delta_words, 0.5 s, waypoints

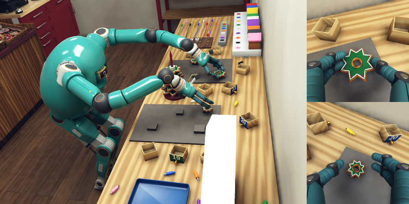R 138 792 1135, 73 68 3, 19 -16 -97, 55, tips 0 -37 145, 12 36 146, -12 36 147. L 250 829 1445, 68 68 -28, -48 12 -87, 51, tips 0 34 145, 12 -32 146, -12 -36 147. Base. Camera 866, -8 56 83, 99 14 0

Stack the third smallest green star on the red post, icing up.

R tipaway 0 open 1t500500500i500500500m500500500 L up 8 close 23t500492499i500506499m500510499 B500500500
